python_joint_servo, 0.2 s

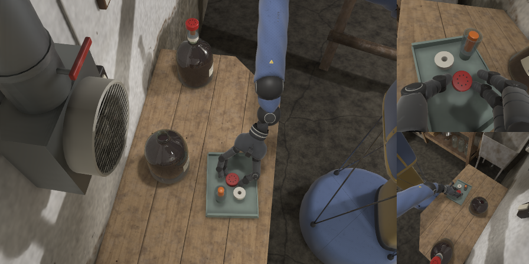R joints 103 15 -125 120 -21 -28 -166, 645 207 836, 32 58 -75, 94 -29 17, 48, tips 0 -35 177, 15 41 178, -15 30 179. Torso joints 642. Base. Camera 613 745 2057, 14 -49 -86, -98 -20 -4
arm.servo_j([1.800, 0.257, -2.180, 2.093, -0.375, -0.480, -2.901])
arm.gripper.move(0.048)
arm.move_thumb(0.000, -0.035, 0.177)
arm.move_index(0.015, 0.041, 0.178)
arm.move_middle(-0.015, 0.030, 0.179)
torso.move(0.642)
base.move(0.000, 0.000, 0.000)

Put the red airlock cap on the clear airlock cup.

arm.gripper.move(0.032)
arm.move_thumb(0.000, -0.032, 0.177)
arm.move_index(0.015, 0.040, 0.178)
arm.move_middle(-0.015, 0.025, 0.179)
